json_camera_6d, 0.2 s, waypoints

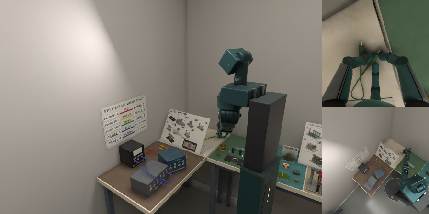R 553 268 1827, 4 92 40, 1 40 -92, 18, tips 0 -17 153, 16 9 152, -14 8 152. Base. Camera 867, -4 -95 -31
{"arm": {"position": [0.553, 0.268, 1.827], "rotation": [0.999, -0.042, -0.013, 0.005, 0.400, -0.916], "gripper": 0.018, "thumb": [0.000, -0.017, 0.153], "index": [0.016, 0.009, 0.152], "middle": [-0.014, 0.008, 0.152]}, "base": [0.000, 0.000, 0.000]}

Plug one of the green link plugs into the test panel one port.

{"arm": {"position": [0.552, 0.264, 1.826], "rotation": [0.999, -0.040, -0.011, 0.006, 0.397, -0.918], "gripper": 0.000, "thumb": [0.000, -0.003, 0.145], "index": [0.000, 0.000, 0.143], "middle": [0.002, -0.002, 0.142]}, "base": [0.000, 0.000, 0.000]}
